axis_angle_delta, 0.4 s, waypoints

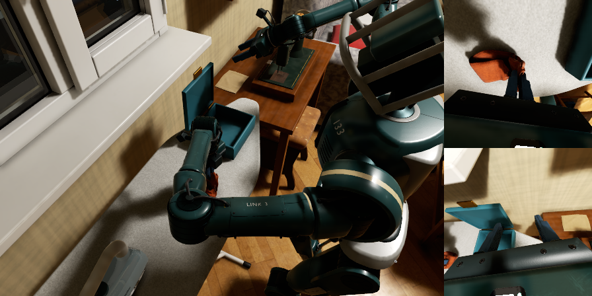R 519 -284 1141, 81 13 -57, 16 -99 1, 68. L 440 103 947, 0 -4 -100, -26 -96 4, 5. Base. Camera 117 649 1762, 30 -60 -74, -89 -45 0

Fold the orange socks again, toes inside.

right position: 0.0 0.0 0.0
left position: 0.4 3.3 0.9; rotation: -0.65 0.10 0.75 17.4; gripper: 0.0
base: 0.0 0.0 0.0
